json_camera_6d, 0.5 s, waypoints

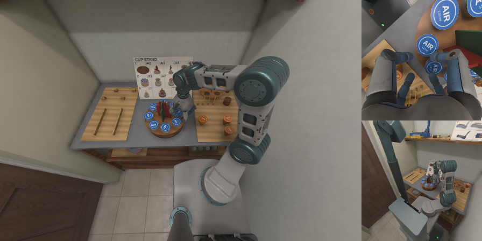R 12 -40 727, 0 54 84, -21 -83 52, 61, tips 0 -40 158, 40 0 157, 0 40 158, -40 0 157. Base. Camera 730, 0 -55 -84
{"arm": {"position": [0.012, -0.040, 0.727], "rotation": [-0.978, 0.175, -0.111, -0.207, -0.826, 0.524], "gripper": 0.061, "thumb": [0.000, -0.040, 0.158], "index": [0.040, 0.000, 0.157], "middle": [0.000, 0.040, 0.158], "ring": [-0.040, 0.000, 0.157]}, "base": [0.000, 0.000, 0.000]}

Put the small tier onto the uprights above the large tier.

{"arm": {"position": [0.136, -0.174, 0.802], "rotation": [-0.849, 0.456, -0.267, -0.528, -0.728, 0.437], "gripper": 0.061, "thumb": [0.000, -0.041, 0.158], "index": [0.040, 0.000, 0.157], "middle": [0.000, 0.040, 0.157], "ring": [-0.041, 0.000, 0.158]}, "base": [0.000, 0.000, 0.000]}
